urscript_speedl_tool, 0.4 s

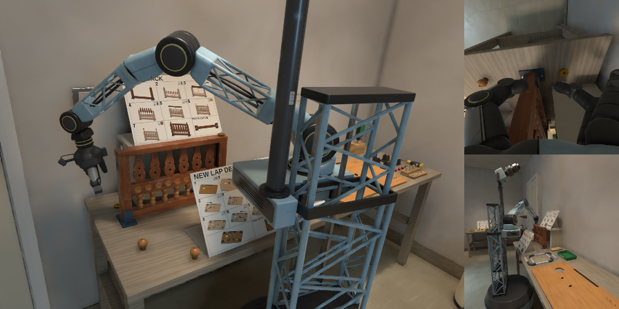R -486 582 1091, 17 98 6, -39 1 92, 45, tips 0 -36 158, 30 124 157, 0 33 161, -30 124 157. Base. Camera 1469, 2 35 93, 100 -6 0

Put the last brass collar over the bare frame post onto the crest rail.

speedl(in_tool([-0.057, 0.122, 0.157, -0.02, 0.02, 0.02]), a=5)
rq_move(179)
set_thumb([0.000, 0.000, 0.000])
set_index([0.000, 0.000, 0.000])
set_middle([0.000, 0.000, 0.000])
set_ring([0.000, 0.000, 0.000])
set_base([-0.001, 0.000, 0.000])
